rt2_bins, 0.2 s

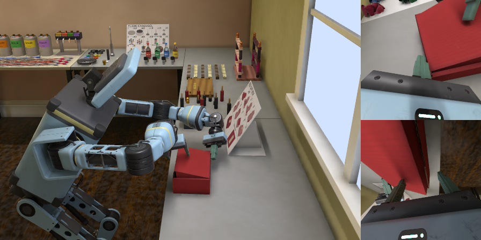R 496 43 106, 20 43 -88, -97 0 -22, 83. L 660 95 69, -7 -87 -50, -89 28 -37, 0. Base. Camera 645 -1529 1010, -8 91 -42, 100 8 -2

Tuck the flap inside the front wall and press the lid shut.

0 125 121 119 128 144 128 64 128 128 128 128 128 128 254 128 128 128
